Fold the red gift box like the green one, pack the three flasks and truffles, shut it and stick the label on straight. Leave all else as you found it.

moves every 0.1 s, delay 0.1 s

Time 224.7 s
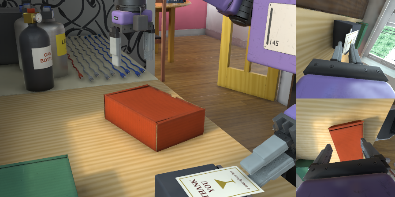C521 R491557466500600500580500560090e525504543 L540577365418550472453413483024e665528389

L494498498
hold
hold
hold
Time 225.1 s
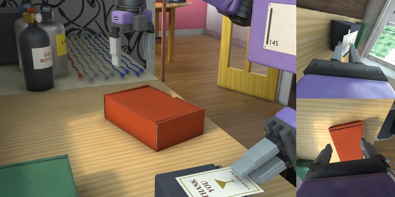C521 R491557466500600500580500560090e525504543 L538577364418550472453413483024e664528389

L500500500500500499492
hold
L500500500500500500493
L500500501500500500500
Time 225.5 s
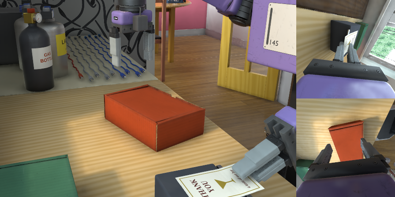C521 R491557466500600500580500560090e525504543 L538577364418550472452414483007e663528389

L500500501500500500497
hold
L501504501500500499497
hold
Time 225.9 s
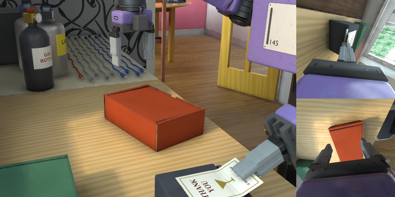C521 R491557466500600500580500560090e525504543 L538576364418549471454413484000e663528389

hold
L502504501
L502501501
L502499501
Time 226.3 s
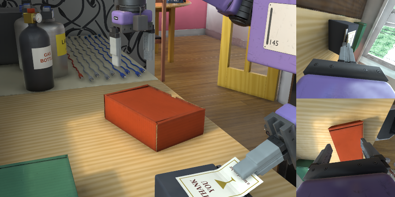C521 R491557466500600500580500560090e525504543 L538576364418549471454413484000e664528389

L503496502
L503491502
L504484502e506496501
L503474501e505496501
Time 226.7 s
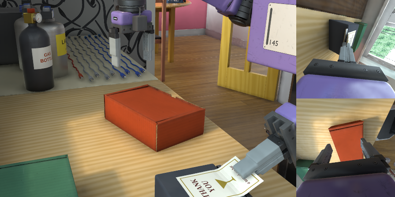C521 R491557466500600500580500560090e525504543 L538574364418550471453413484000e665527389

L501466500
L500459500
L500457501
L500467501
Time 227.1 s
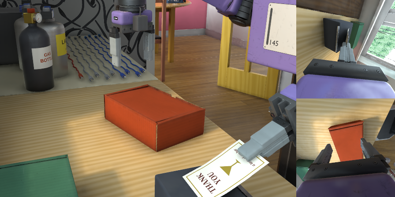C521 R491557466500600500580500560090e525504543 L539564364418550471453413484000e666524390

hold
hold
hold
hold
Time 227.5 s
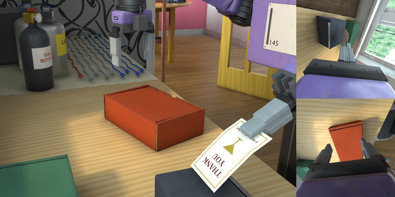C521 R491557466500600500580500560090e525504543 L539558364418550471453414484000e667523390

hold
L478499503500499501500
L455499506499498501500
L435499510499497502500
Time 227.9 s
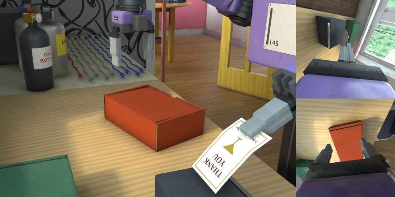C521 R491556466500600500580500560090e525504543 L535558365418550471453413483000e662522389

L427499511499496502500
L425498512499496503500e426497510
L432498515498496503500
L463499523498496503500
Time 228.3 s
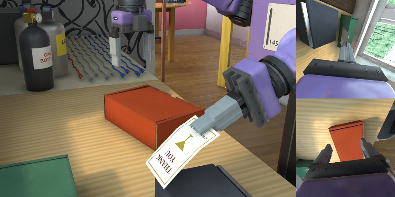C521 R491557466500600500580500560090e525504543 L512557368418548467456412483000e640519392

L500500532498496503500
L535500537498496504500
L554500540499496504500
L562500540499496504500e554512490
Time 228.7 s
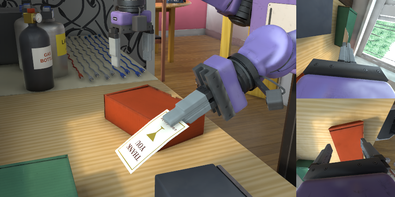C521 R491557466500600500580500560090e525504543 L514558376419545463458411483000e643521391

L563501541499496503500e554513493
L564501541498496502500
L564501541498497502500
L561501542498497502500
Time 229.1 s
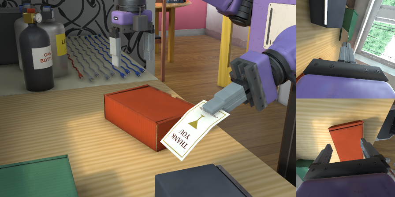C521 R491557466500600500580500560090e525504543 L533558389419542459462409482000e659524389

L553502545499496503500
L527503550499496503500
L497504554499495503500e458497498
L472504557498495503500e426493500
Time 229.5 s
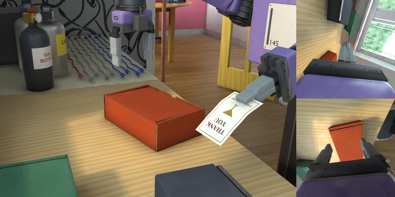C521 R491556466500600500580500560090e525504543 L547559403419539456466408482000e663526389

L459504559498495503500e409494507
L454504560498495504500e406497515
L454503560498495504500e407500525
L454504560498495504500e412506532
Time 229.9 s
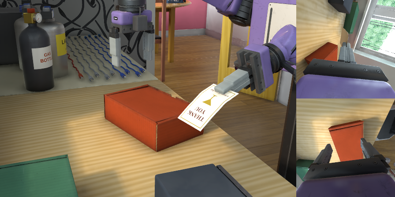C521 R491557466500600500580500560090e525504543 L535560420421535450470406482000e635524392

L454504560498495504500
L455505561498495503500
L457506562498496503500e430513552
L459508563498496503500e437516556
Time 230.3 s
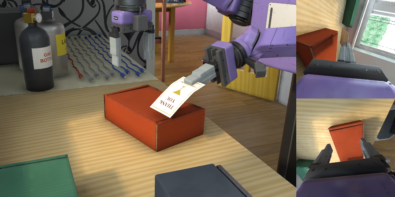C521 R491557466500600500580500560090e525504543 L519562440423531444475405483000e611527405

L463508561499497503500e446517557
L473507546e464513542
hold
hold
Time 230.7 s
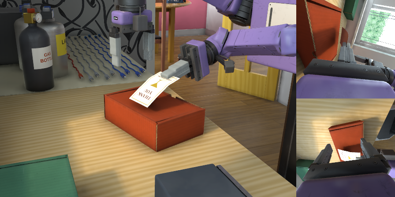C521 R491557467500600500580500560090e525504543 L509564456424528442477404483000e597531419

hold
hold
hold
R503507486500500501460 L498501499
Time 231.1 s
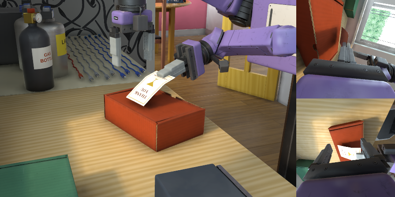C521 R491557466500600500580500560090e525504543 L509564456423528442478404483000e597531420

R507514472499500501460 L497503498
R510522459499500502460 L497507497
R511526456498500502460 L499512498
R511531458499500502476 L503518501
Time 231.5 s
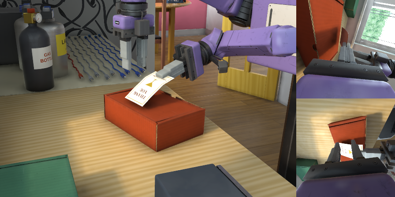C521 R493562457498600500580501560008e527507534 L508565456423528442478404483000e596532420

R511534463 L507523505
R509538473 L508526506
R505539484 L507526505e499514502
R502534493 L504519503e499511502
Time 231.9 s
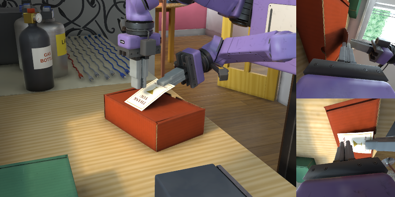C521 R496571448498600499580502560007e530514525 L510572457423528442477404483000e596535421

R500527498 Le499508502
R500517500 L501503501
R500509501 L501498500500500501510
L500497500500500500509
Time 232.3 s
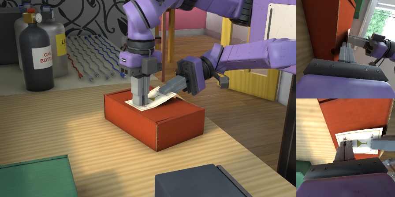C521 R496579447497600499580503560007e530516525 L511575457423528442478404483005e596536421

hold
hold
L502499502
L510498507
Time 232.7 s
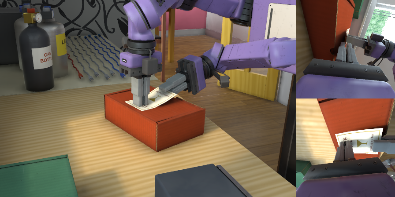C521 R496579447497600498580503560007e530516525 L511574458423528442478404483009e596536421

R500503500 L520496514
R501497501 L530492515e504509495
R505490504e497494508 L536487513
R520486515e491482526 L540483509
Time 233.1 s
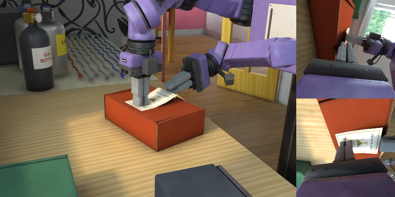C521 R496579447497600499580503560007e529515525 L517573461423528442477404483009e596538420

R535486526500500500523e487474540 L541480507
R536494527 L537481504
R527505521 L530482500
R514514511 L524485497
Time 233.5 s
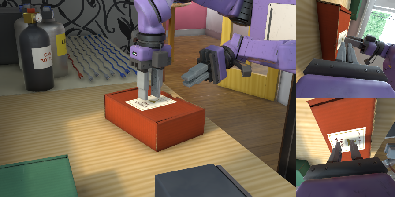C521 R506576454497600498580504560030e526509536 L530567464423528443477404483009e599541416

R506517504 L520487494500500500535
R502513502 L515491496
R501507501
hold
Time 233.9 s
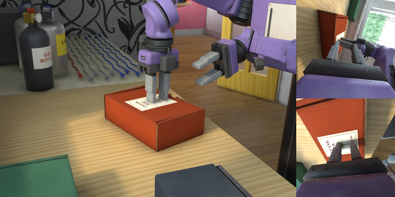C521 R507579455497600498580503560030e525509537 L535564462423528443477404483044e602541414

R500502501
R500491501
R498477502501500500540
R488461509
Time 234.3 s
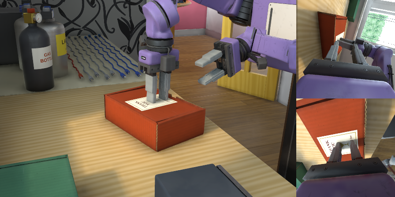C521 R507578455497600499580503560031e525508537 L535563462423528443477404483044e602541414

R476450517500500500500e500486515
R466446525
R462448527
R471461521 L499500500
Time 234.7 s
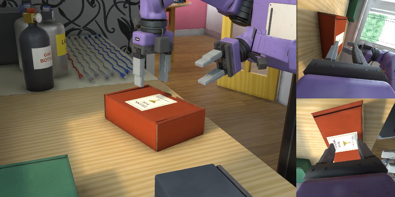C521 R499562461497600498580503560070e526504542 L535563462423528443477404483044e602541414

R483477512
hold
hold
hold
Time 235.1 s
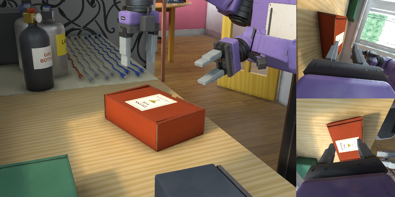C521 R495556464497600499580503560070e526502543 L535563462423528443477404483044e602541414

hold
hold
hold
hold
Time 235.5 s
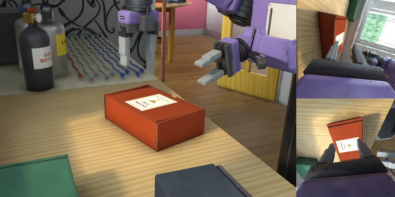C521 R494556464497600499580503560070e526502543 L535563462423528443477404483044e602541414

hold
hold
hold
hold
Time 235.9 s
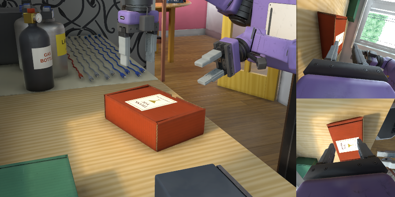C521 R494556464497600499580503560070e526502543 L535563462423528443477404483044e602541414

done
